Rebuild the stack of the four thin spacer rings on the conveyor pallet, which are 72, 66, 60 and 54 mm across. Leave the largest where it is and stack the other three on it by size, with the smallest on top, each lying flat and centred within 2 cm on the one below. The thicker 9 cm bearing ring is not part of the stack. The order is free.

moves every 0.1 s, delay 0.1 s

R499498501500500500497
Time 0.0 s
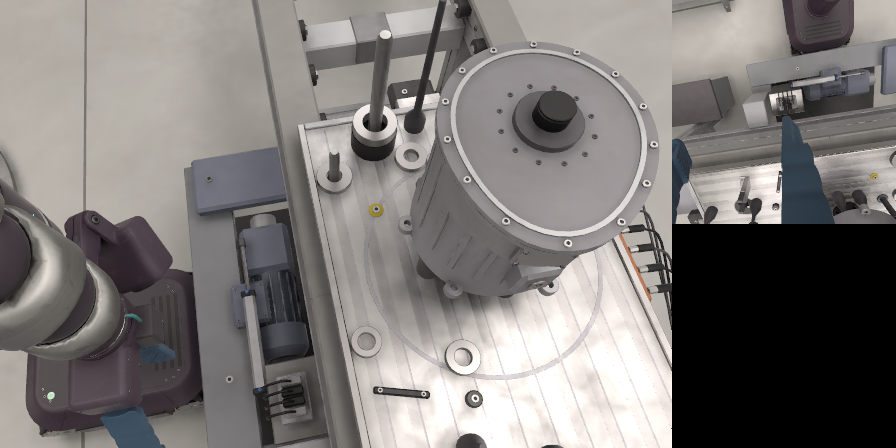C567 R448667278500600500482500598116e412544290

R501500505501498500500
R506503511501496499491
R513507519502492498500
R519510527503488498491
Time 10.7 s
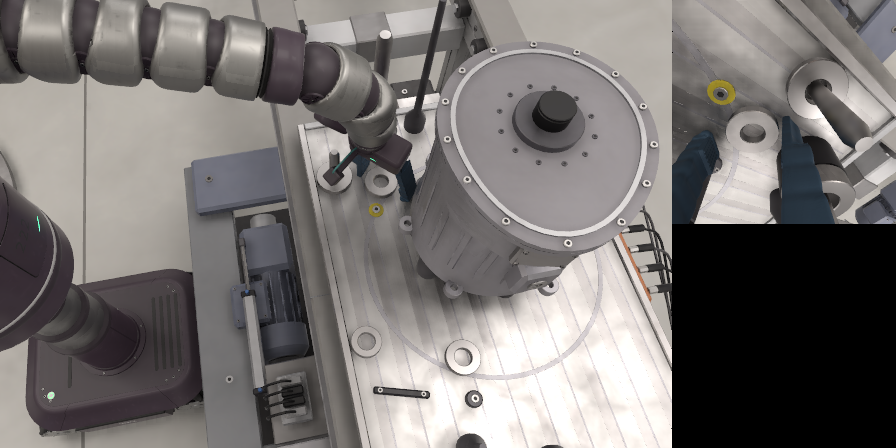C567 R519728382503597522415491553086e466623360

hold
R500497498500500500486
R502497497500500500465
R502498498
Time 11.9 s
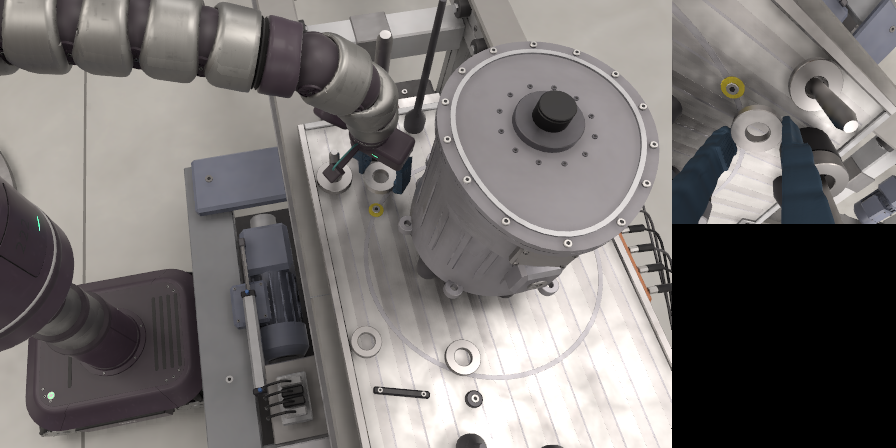C567 R519719379504597522415491553064e465616358

R490450501500502501500
R480458506499502502500
R472466510499503502500
R467480510
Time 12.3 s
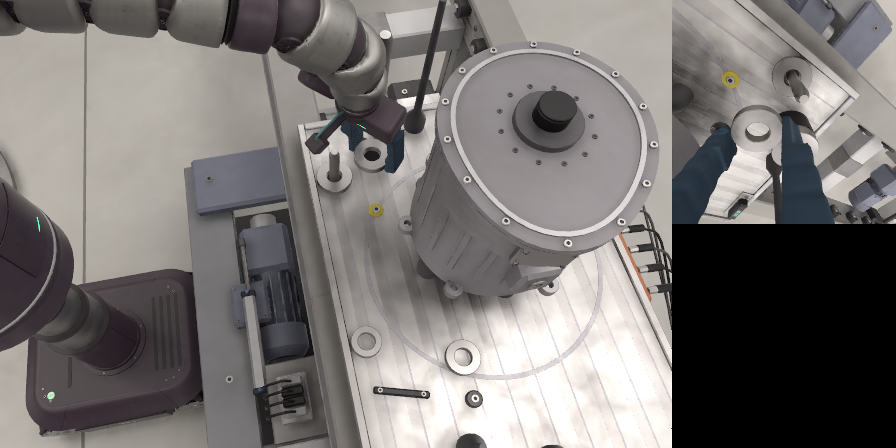C567 R513701382506597522417492555064e460596357

R462492508500502502500
R468500504
R478502501
R488501499
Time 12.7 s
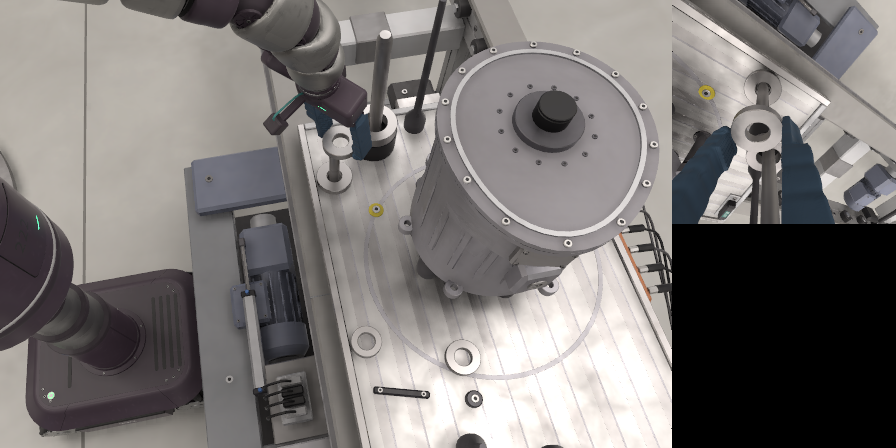C567 R499699385505597522418492557064e453584355

R496499499
hold
hold
R500504497500501499500
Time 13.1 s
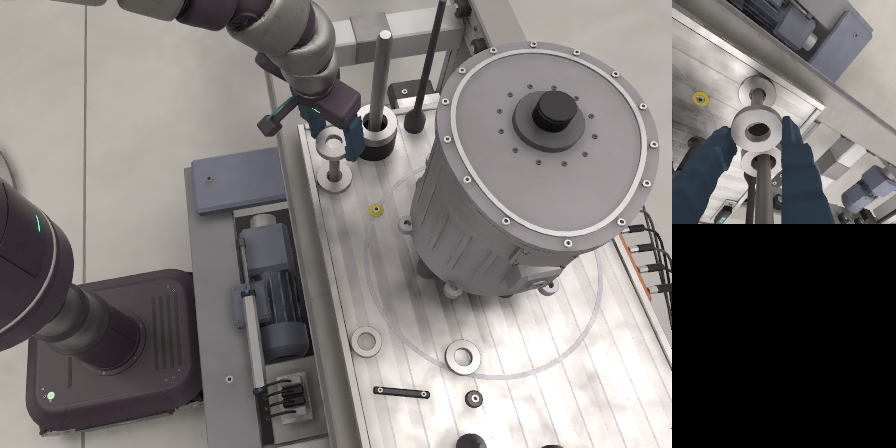C567 R498699385504597522419491557064e452584354

R500512496
R500521497
R500526498
R499530499
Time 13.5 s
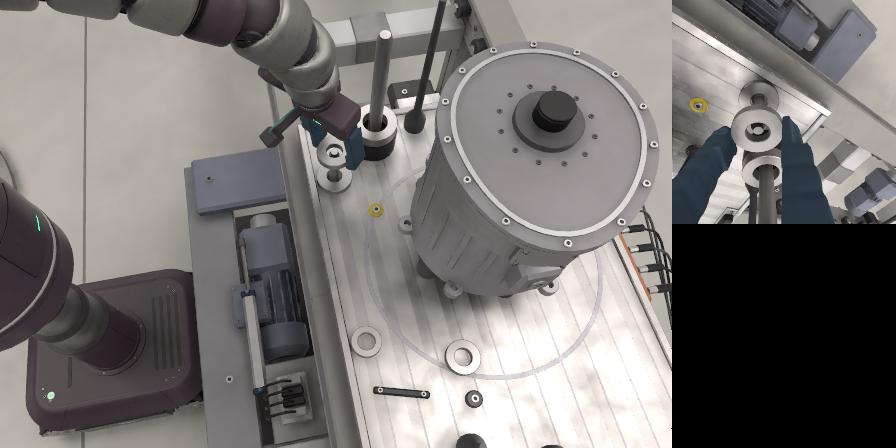C567 R498707384504597522419490558064e454588354

R498531499
R498528499
R499524499
R498517500
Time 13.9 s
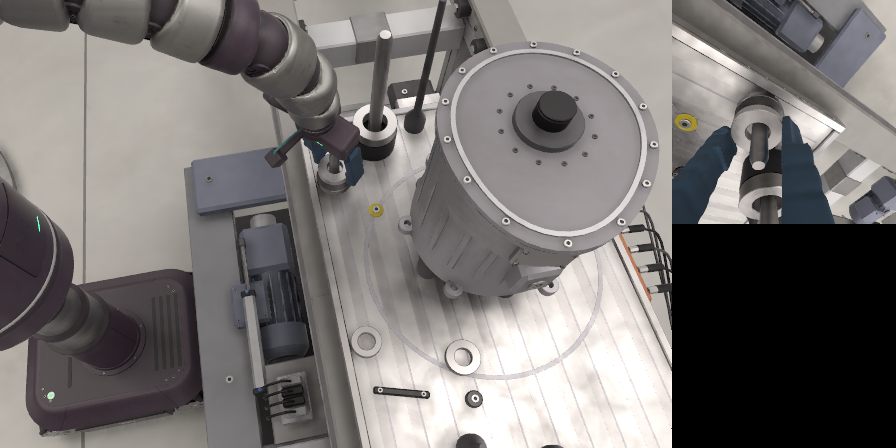C567 R498720384504597522419490558064e456599356

R498510500
hold
hold
R499500500500500500516
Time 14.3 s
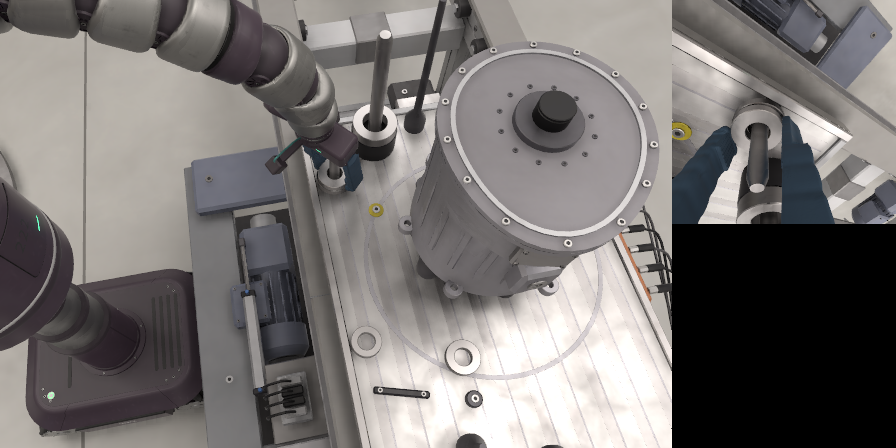C567 R498725384505597522419491558064e457603357

hold
hold
hold
R498497499
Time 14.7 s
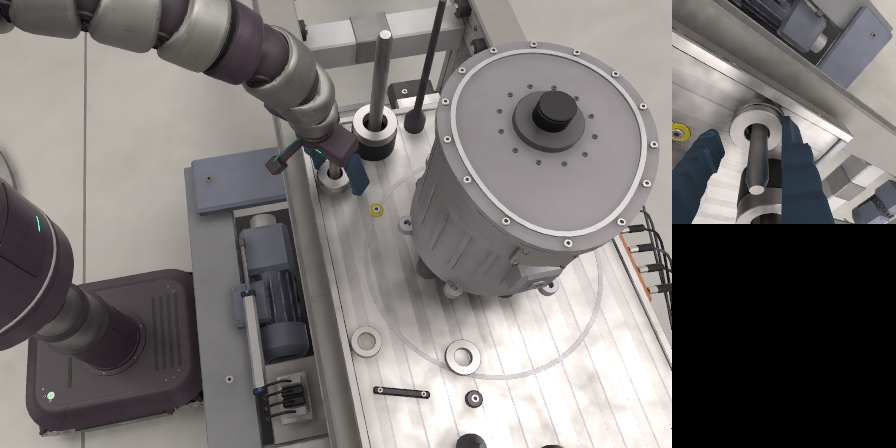C567 R498725384505597522419491558080e457604357

R497491501
R496482502
R497471501
R499463500
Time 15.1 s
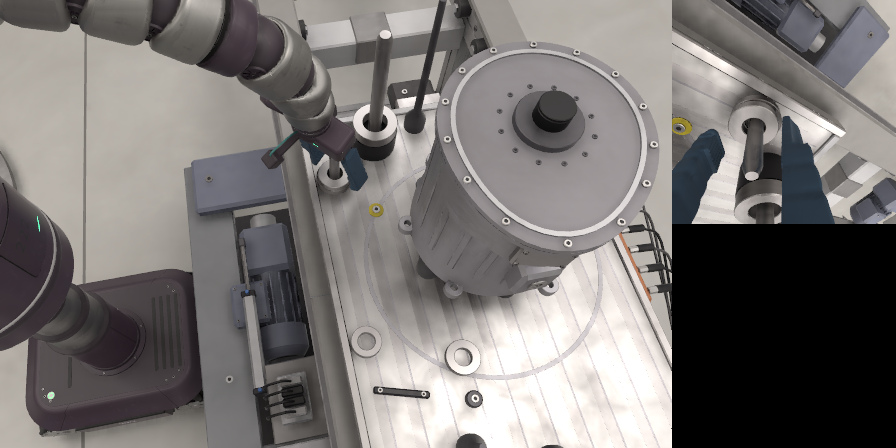C567 R497720385506597522419492558080e456600357

R499460500
R498461500
R498471500
R500479501
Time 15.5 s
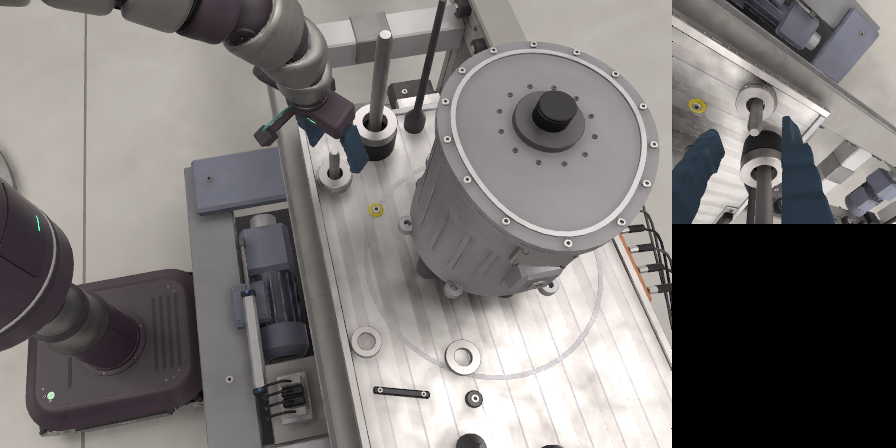C567 R497704385506597522419492558080e453587354

R500490500
R499496499
hold
hold
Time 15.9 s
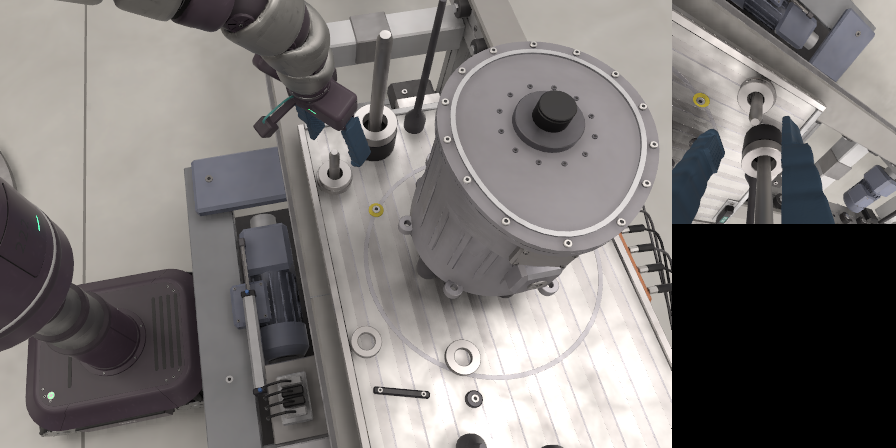C567 R497700385506597522419492558080e452583353

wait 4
R499498500
Re496506503
hold
Re494507503
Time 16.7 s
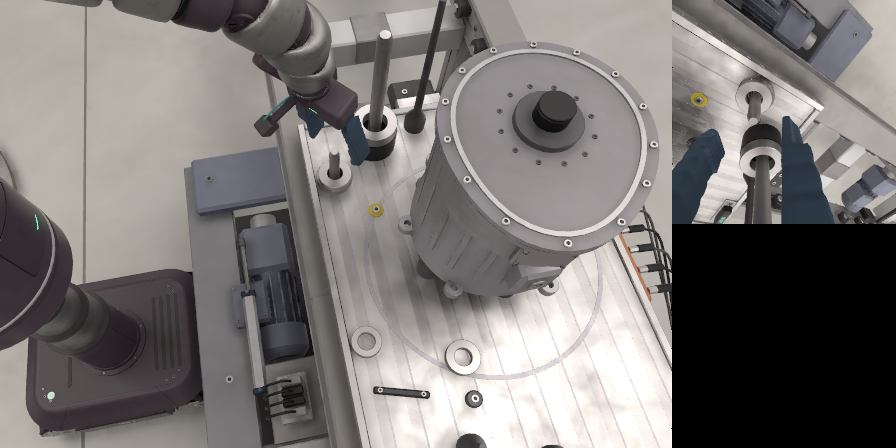C567 R496700386504597522419490558080e452584354

R501499498e494509505
R500498499500501499492e494506502
R501497496500503498500e497499495
R504495491501505496500
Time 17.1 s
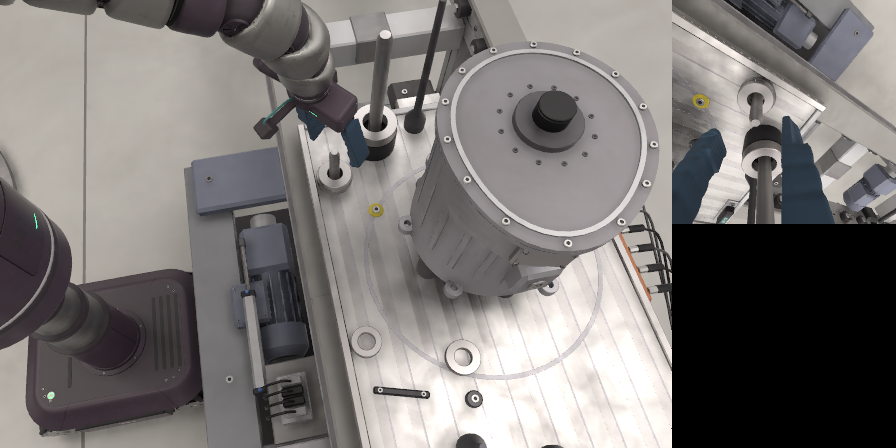C567 R497700385506597523420491559072e449586354

R506495484502509494500
R509496477504512492500
R513497471505513491500
R515501466505514491500
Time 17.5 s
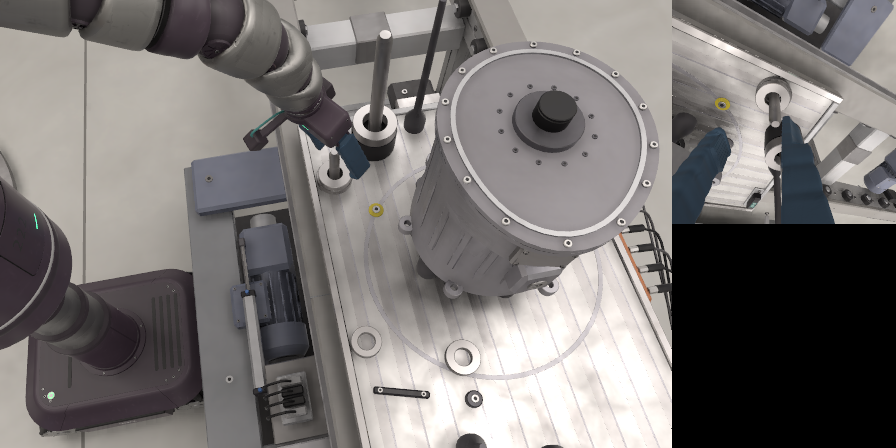C567 R501699377519595523429497570072e447584344

R517504462506514491500
R519506458506514491500
R521509456505515491500
R522511455505514491500
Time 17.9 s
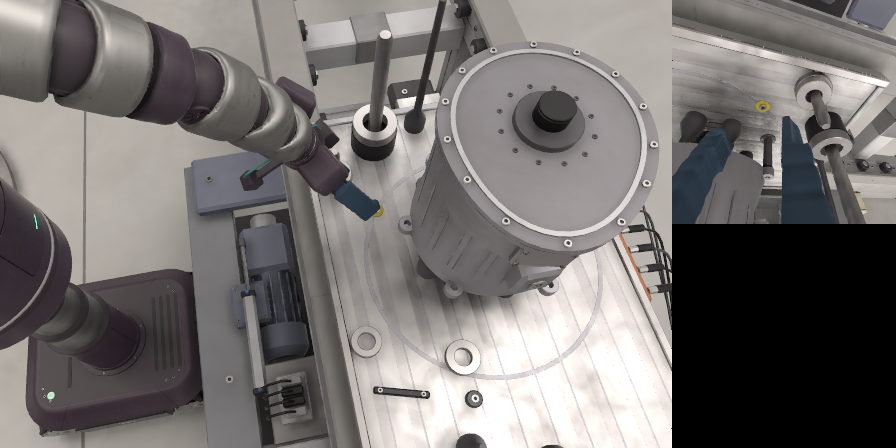C567 R508702360537590523445501583072e445586327

R522512454505514491500
R524512452505514491500
R525513454504513491500
R529511455504514490500
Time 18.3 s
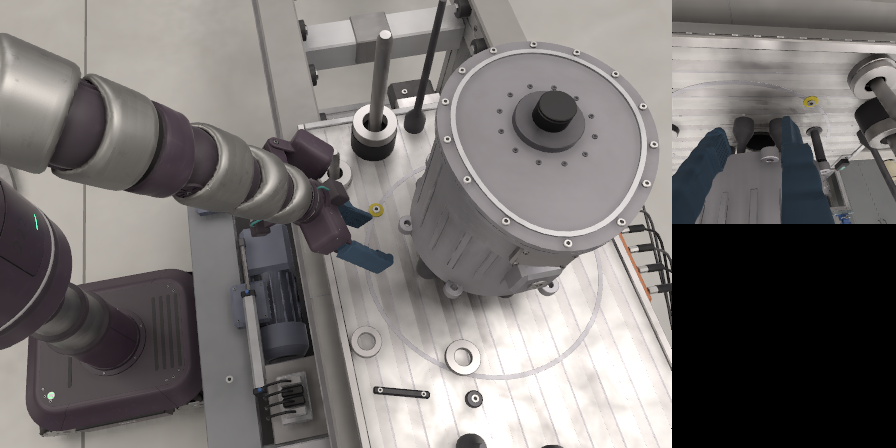C567 R518709341552583520463500593072e445593314

R531512454504514490500
R531514454504513491500
R533512454503514490500
R533511456503515490500
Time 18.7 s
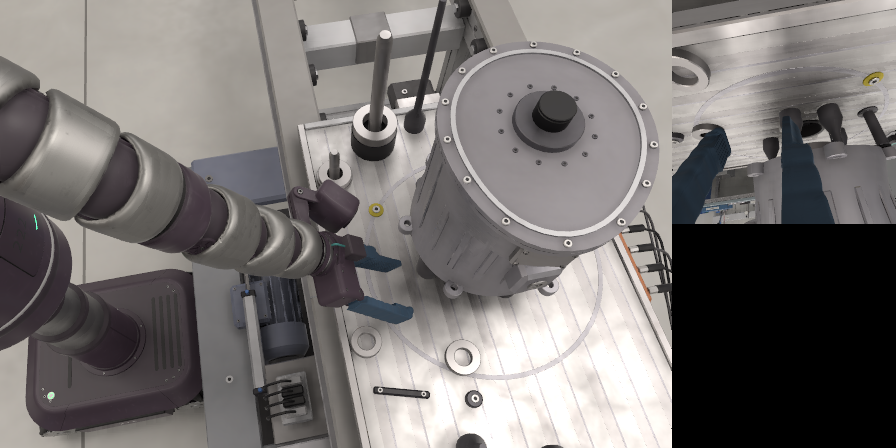C567 R532715319566574512484498599072e450606306

R534508457503515489500
R534506460503515489500
R532504466502515490500
R527502474501513491500
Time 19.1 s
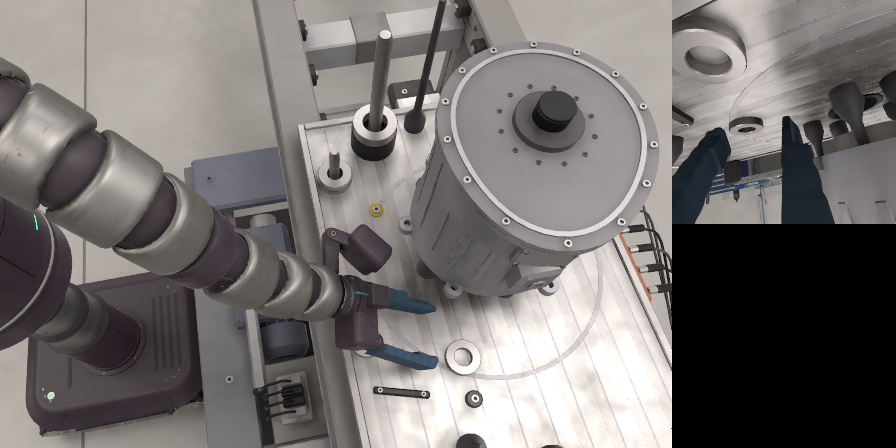C567 R544720304576565503502493600072e454616305

R520498483501510493500
R512498490500507495500
R507496496
R502497499499502498500
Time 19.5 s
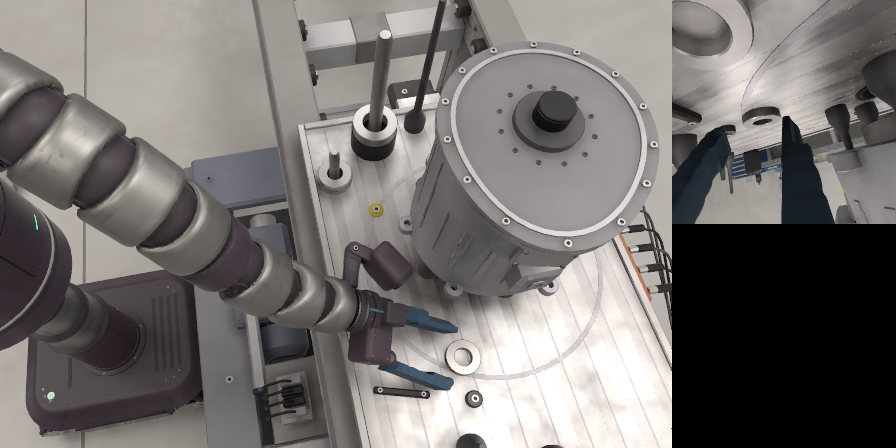C567 R552720297580560496512490599072e457624309

hold
hold
hold
hold
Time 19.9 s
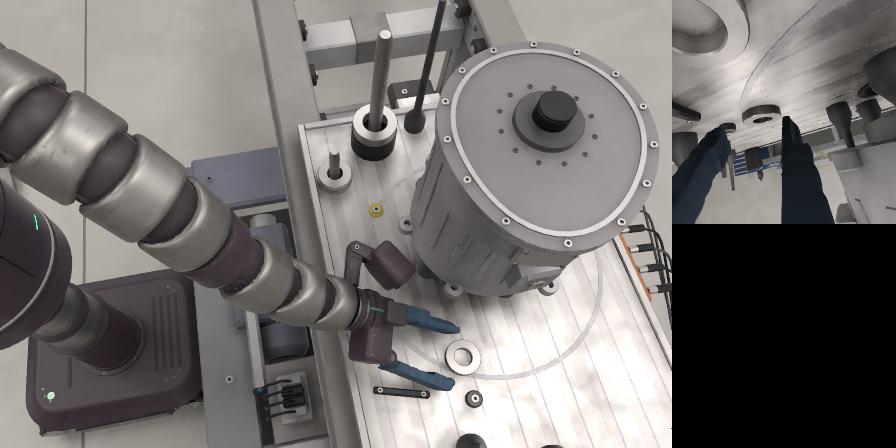C567 R552720297581559495513491599072e457625310

R499499501
hold
R499498501
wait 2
R504501501
